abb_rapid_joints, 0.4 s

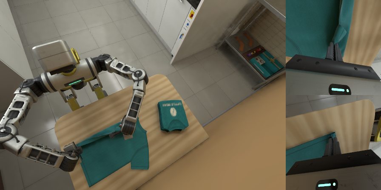R joints 113 25 -120 75 -49 96 -49, 446 -155 840, -40 0 -91, -91 0 40, 4. L joints 113 26 -108 74 -62 94 -61, 494 147 876, -15 0 -99, -95 27 14, 3. Torso joints 228. Base. Camera 631 68 1768, -30 30 -91, 49 86 12
T_ROB_R: MoveAbsJ [113.3,24.9,-119.5,75.5,-48.5,96.0,-48.7], vmax, fine, tool0;
T_ROB_R: g_MoveTo 3.6;
T_ROB_L: MoveAbsJ [112.8,26.0,-108.3,74.2,-62.5,94.4,-61.1], vmax, fine, tool0;
T_ROB_L: g_MoveTo 3.1;
Set_torso [228.4];
Set_base [0.0,0.0,0.0];

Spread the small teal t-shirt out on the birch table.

T_ROB_R: MoveAbsJ [110.6,22.6,-119.6,70.0,-47.3,99.0,-51.0], vmax, fine, tool0;
T_ROB_R: g_MoveTo 0.6;
T_ROB_L: MoveAbsJ [109.1,24.0,-108.1,69.1,-64.1,93.9,-70.1], vmax, fine, tool0;
T_ROB_L: g_MoveTo 0.0;
